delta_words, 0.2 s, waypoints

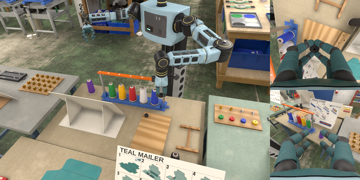R -406 626 1424, 23 40 -89, -97 0 -25, 28, tips 18 -22 131, 19 22 131, -19 22 131, -19 -22 131. L 95 695 787, 0 100 0, -5 0 -100, 0, tips 19 5 130, 19 -10 130, -19 -8 131, -19 5 131. Base. Camera 968, -4 64 77, 100 7 0

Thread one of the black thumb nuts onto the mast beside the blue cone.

R right 0 close 1i500500500m500501500r500500500 L left 4 up 25 near 7 cw 1 open 1t500497498i500505498m500507497r500493497 B500500500
